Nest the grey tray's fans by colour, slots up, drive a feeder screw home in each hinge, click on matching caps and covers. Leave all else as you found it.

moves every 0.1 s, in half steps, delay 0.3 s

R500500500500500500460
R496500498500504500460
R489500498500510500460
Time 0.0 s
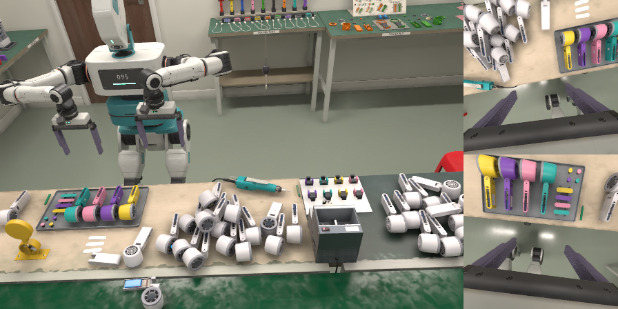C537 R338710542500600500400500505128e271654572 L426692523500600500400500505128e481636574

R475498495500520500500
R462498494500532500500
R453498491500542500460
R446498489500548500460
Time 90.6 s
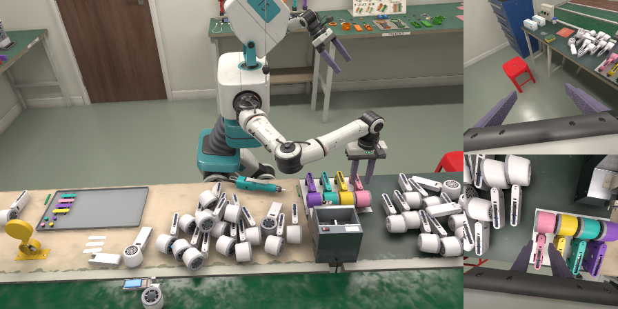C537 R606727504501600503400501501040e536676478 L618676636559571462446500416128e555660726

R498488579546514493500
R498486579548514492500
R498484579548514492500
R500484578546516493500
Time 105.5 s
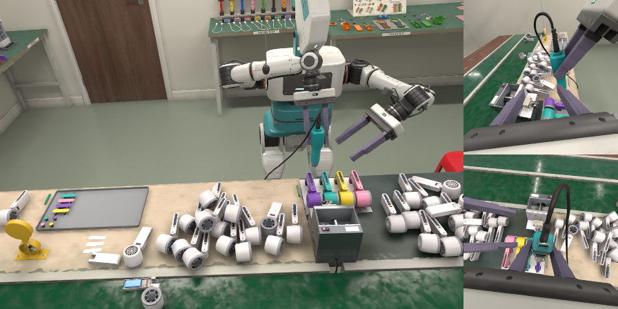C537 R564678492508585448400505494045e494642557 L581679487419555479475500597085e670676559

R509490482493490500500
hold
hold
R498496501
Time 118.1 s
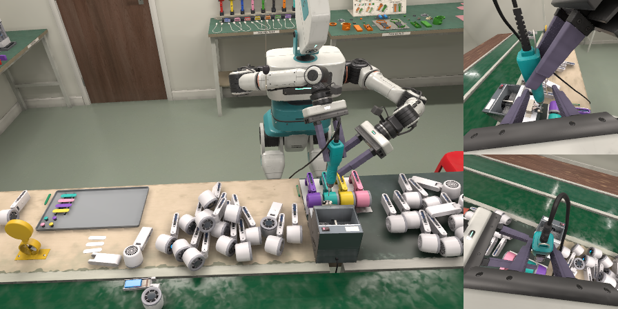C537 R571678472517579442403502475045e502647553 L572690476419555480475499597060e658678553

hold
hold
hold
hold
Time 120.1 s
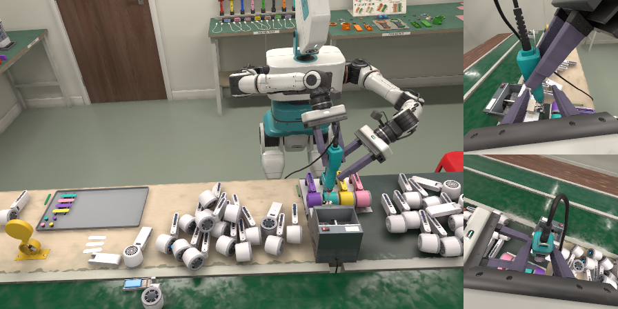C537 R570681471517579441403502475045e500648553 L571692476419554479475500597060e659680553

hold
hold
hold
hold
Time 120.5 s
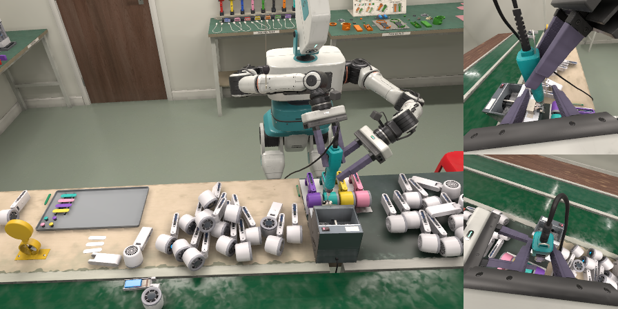C537 R570681471517579441403502475045e500649553 L571692476419554479475500597060e659680553

hold
hold
hold
hold
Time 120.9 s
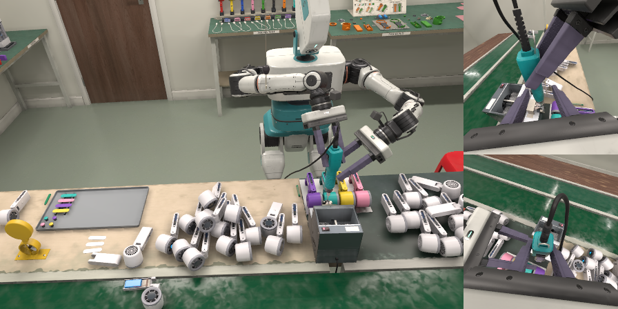C537 R570681471517579441403502475045e500649553 L571692476419554479475500597060e659680553

hold
R499488503 L501490502
R501478504 L499482503
R500476514 L499480513
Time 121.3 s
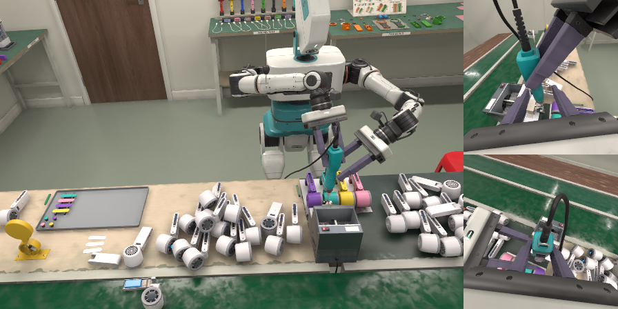C537 R570681471517579441403502475045e500649553 L571692476419554479475500597060e659680553

R501482526 L500486524
R511492544 L504500541
R524500559 L507514553
R540508558 L518526548e551520528
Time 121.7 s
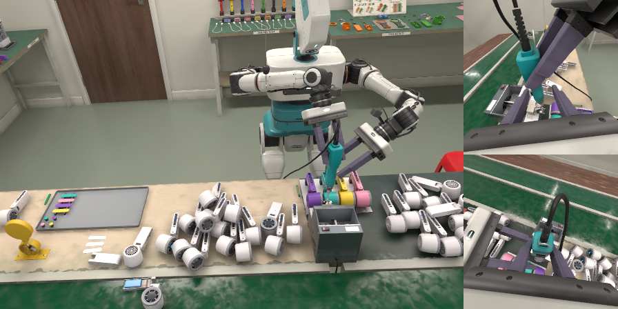C537 R570678473517579441403502475045e500647554 L571689477419554479475500597060e661679554

R553512549 L529534538e550516531
R561518543 L540534533e550518534
R560518541 L544530535e545522534
R552522537502500499500 L544530535
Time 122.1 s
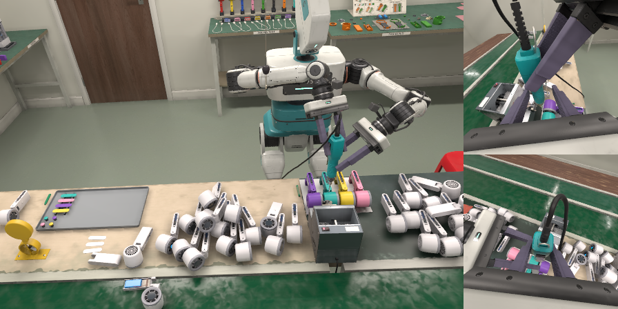C537 R577679484517579441403502475045e501645554 L574693487419554478474500597060e672683560

R544524533 L542530532500500500460
R533526526 L533528526500500500460
R521520520 L522520519500500500460
R510510510 L510510510
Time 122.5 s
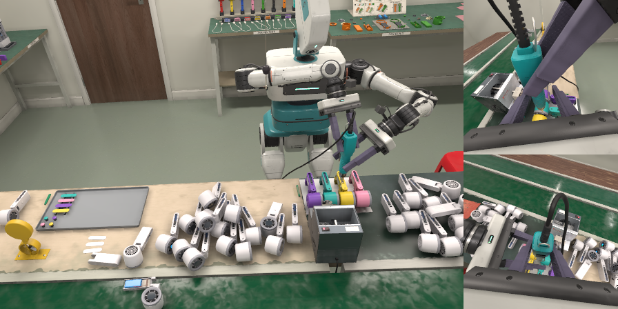C537 R589684492517579442403502475045e508645554 L583700495419554478474500597060e681688568

L502504503502502499460
L497500502500502500490
L497500502500502500490
L498500504500502500490
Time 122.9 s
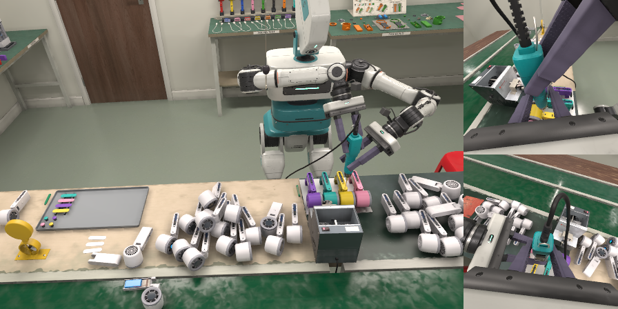C537 R593688496517580442403502475045e510646553 L588704497419554478474500596038e684689571

hold
hold
hold
hold
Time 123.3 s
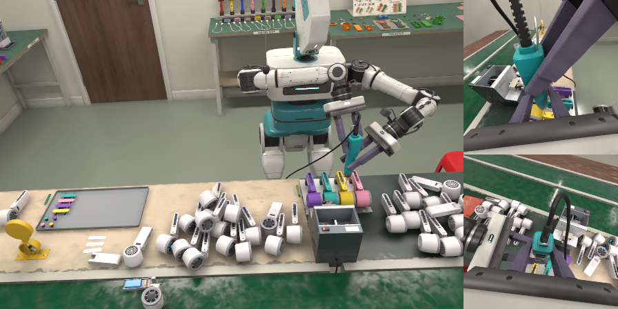C537 R593688496517580442403502475045e510646553 L588704497419554478474500597038e684689571

hold
hold
hold
hold
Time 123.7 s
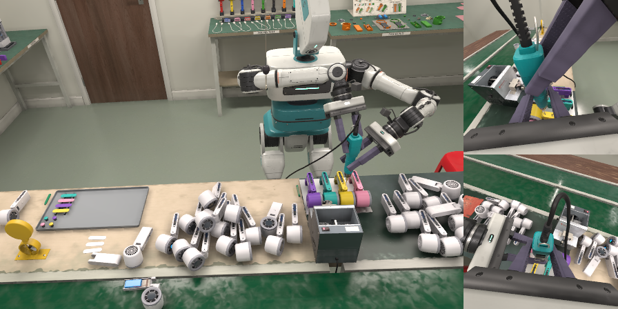C537 R593688496517580442403502475045e510646553 L588704497419554478474500597038e684689571

R498498497 L497502502
R499500498 L496504505
R499502498 L496506505
R501502497 L498506504
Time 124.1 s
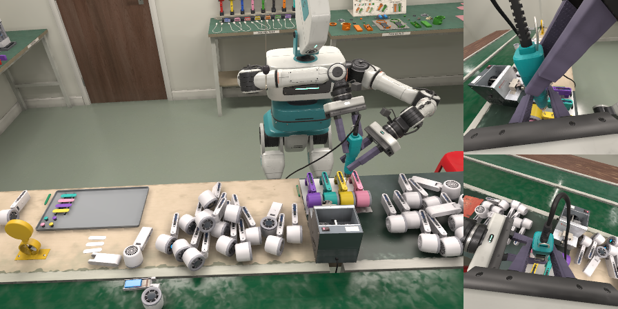C537 R593688496517580442403502475045e510646553 L588704497419554478474500597038e684689571

R499500496
hold
hold
hold
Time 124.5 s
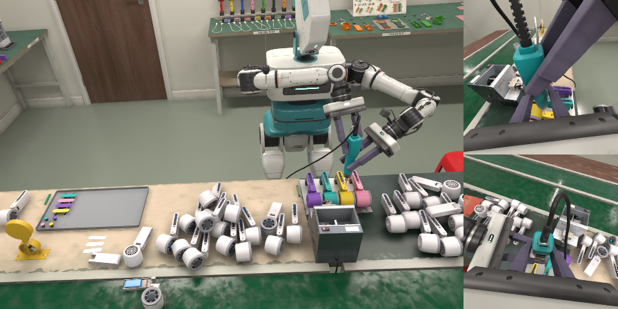C537 R593690496517580442403502475045e510646553 L588705498419554478474500597038e684690571

hold
hold
hold
hold
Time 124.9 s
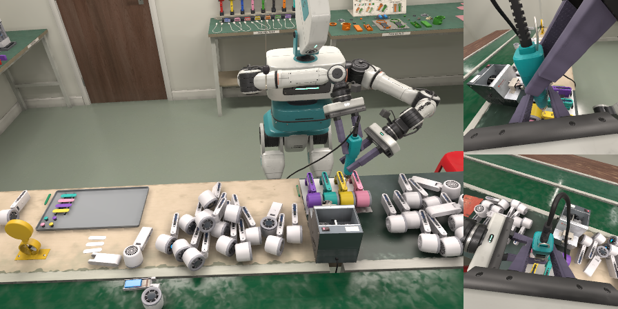C537 R593690496517580442403502475045e510646553 L588705498419554478474500597038e684690571

hold
L497500502
R498496497
hold
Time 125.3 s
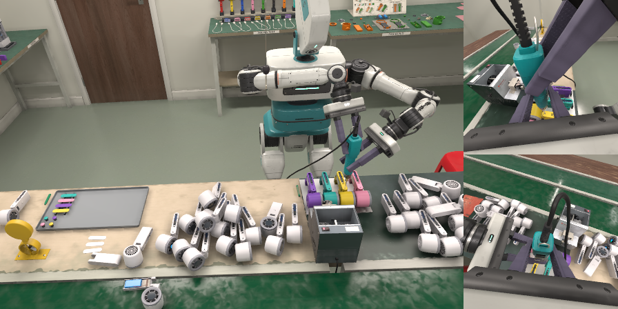C537 R593690496517580442403502475045e510646553 L588705498419554478474500597038e684690571

hold
hold
hold
hold
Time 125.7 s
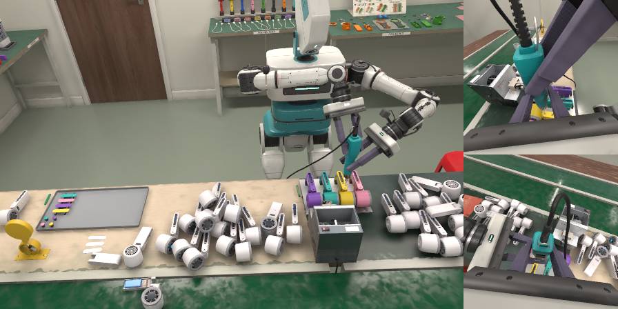C537 R593690496517580442403502475045e509646553 L587705497419554478474500597038e684690571

hold
hold
hold
hold
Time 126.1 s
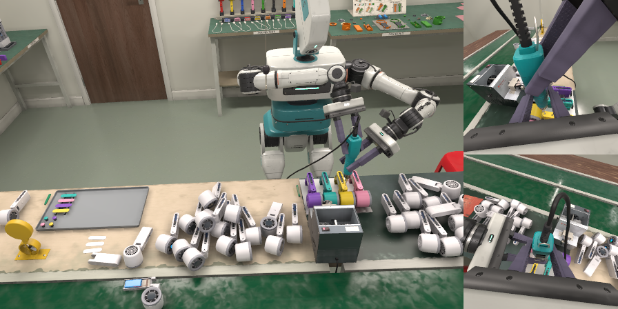C537 R593690496517580442403502475045e509646553 L587705497419554478474500597038e684690571

L496500505
hold
hold
R498496497
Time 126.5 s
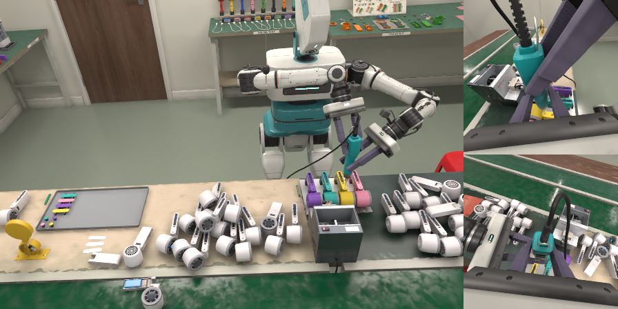C537 R593690496517580442403502475045e509646553 L587705497419554478474500597038e684690571

hold
hold
hold
hold
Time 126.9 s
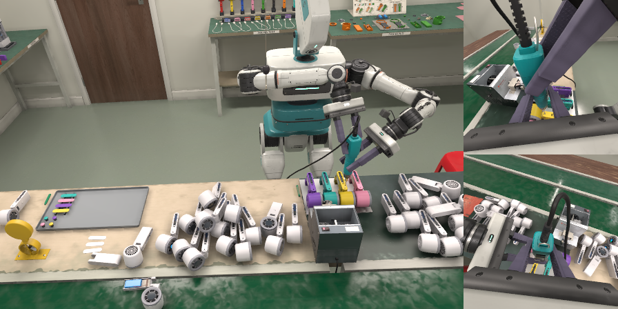C537 R593690496517580442403502475045e509646553 L587705498419554478474500597038e684690571

hold
hold
R498498497 L498502504
R498500497 L498504504
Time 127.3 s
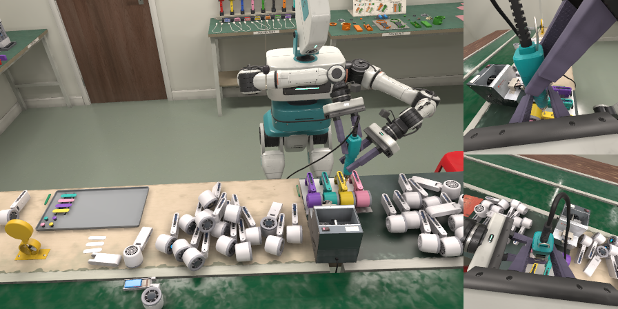C537 R593690496517580442403502475045e509646553 L587705498419554478474500597038e684690571

R499502496 L497506502
R499502496
L498506504
R499502498
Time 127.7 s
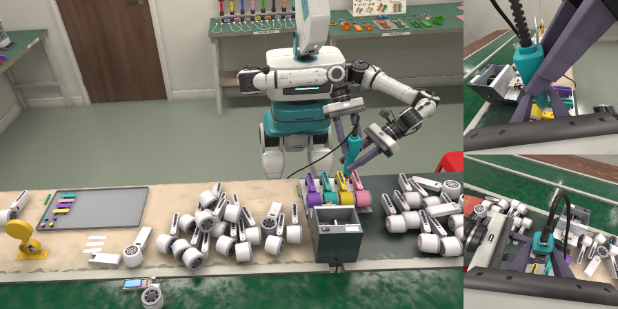C537 R593690496517580442403502475045e509647553 L587706498419554478474500597038e684690571

L498506504
R498502497 L497506502
R499502496 L497506502
R499504496 L497506502
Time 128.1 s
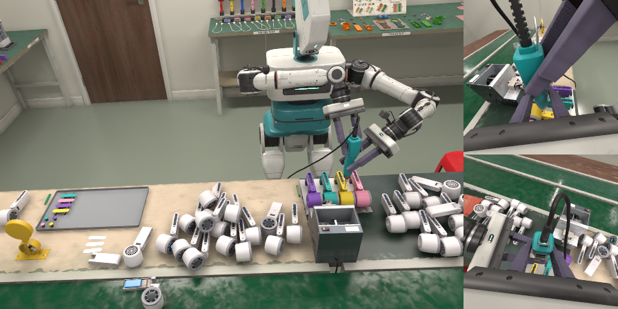C537 R593691496517580442403502475045e509647553 L587706498419554478474500597038e684691571

L497506502
R498504497 L495506503
L496508505
R501502497 L498506504
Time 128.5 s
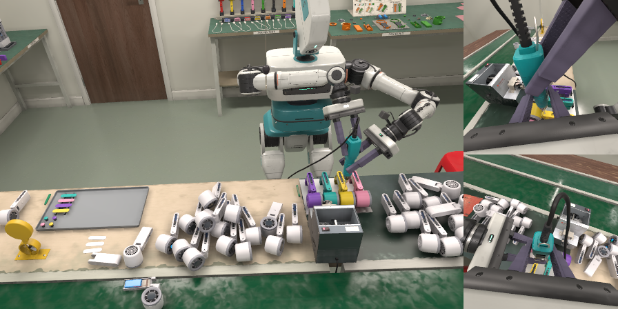C537 R593691496517580442403502475045e509647553 L587707498419554478474500597038e684691571

hold
L497504502
hold
hold
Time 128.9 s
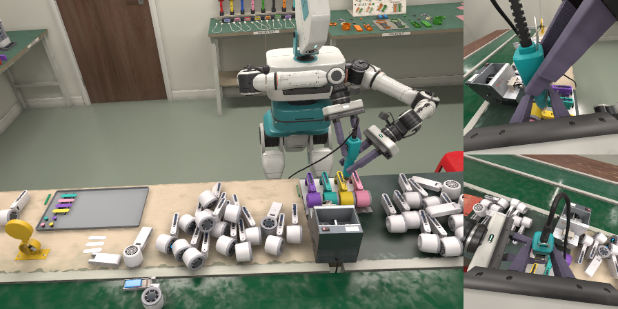C537 R593692496517580442403502475045e509647553 L587707498419554478474500597038e684691571

hold
hold
R498490494 L496494501
R496478491 L495482496502502499522
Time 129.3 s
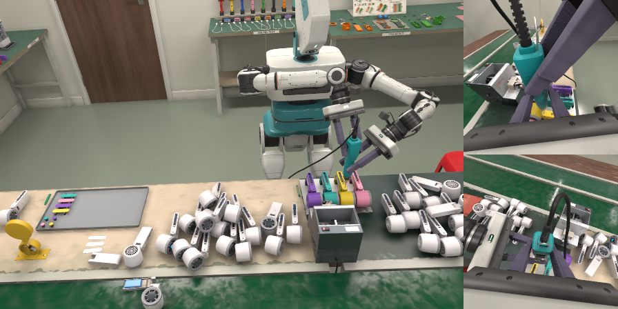C537 R593692496517580442403502475045e509647553 L587707498419554478474500597038e684691571

R489464481 L487468487
R477456470 L474458477
R459454458 L455458463
R442458450 L443460452e442468450
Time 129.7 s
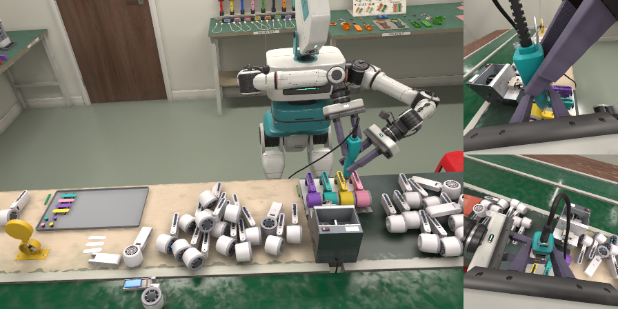C537 R592689495517580443403502475045e509646553 L587705497419554478474500597038e683690569

R433466449 L444462454
R433474449498500501500 L456462457
R443482445 L472468456
R454488440 L486472451
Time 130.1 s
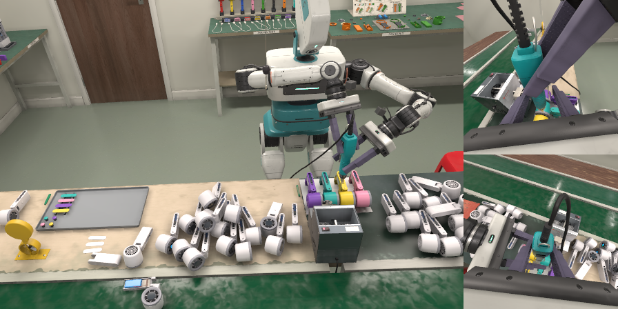C537 R584682487517580442403502475045e505645554 L579697490419555479475499597060e674685562

R474496448 L495484457
R491500462 L499496467
R500498483 L501500480
R499496496
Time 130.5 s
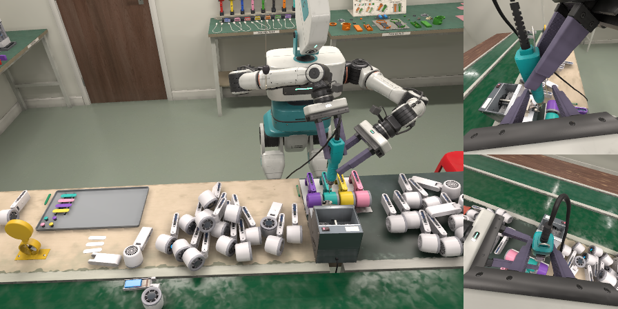C537 R571678474517580442403502475045e501647553 L572690479419555480475499597060e660679553

hold
hold
hold
hold
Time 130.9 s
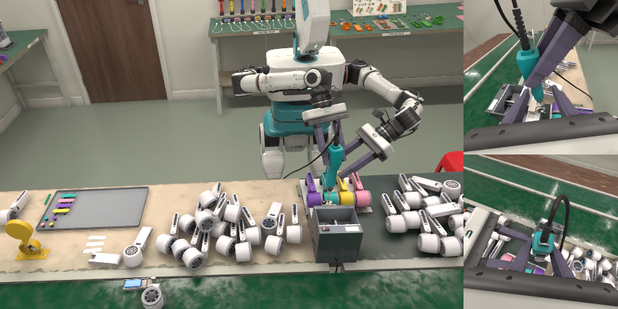C537 R570679470517580442403502475045e502648553 L572690475419555479475499597060e658678553

hold
R501504504 L501506504
R500510507 L499512506
R499512506 L501514504
R498508501 L501512502
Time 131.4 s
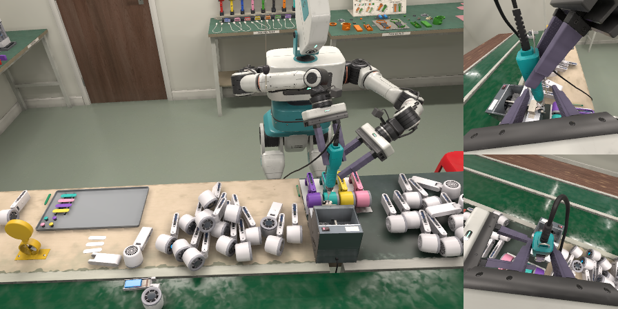C537 R570678470517580442403502475045e502648553 L572690475419555479475500597060e658678553

R500504500 L500506500
hold
hold
hold
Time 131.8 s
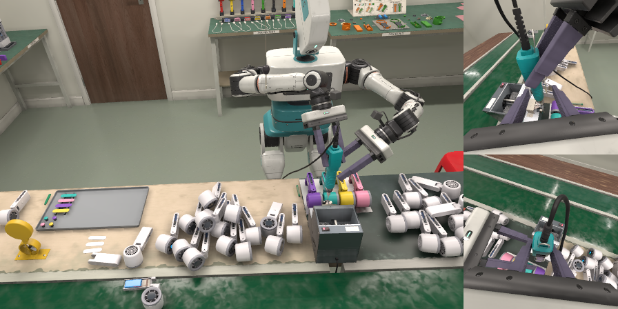C537 R570681471517579442403502475045e501649553 L572693476419555479475500597060e659680553

hold
hold
hold
R500488500 L500490500
R499480503 L499480503
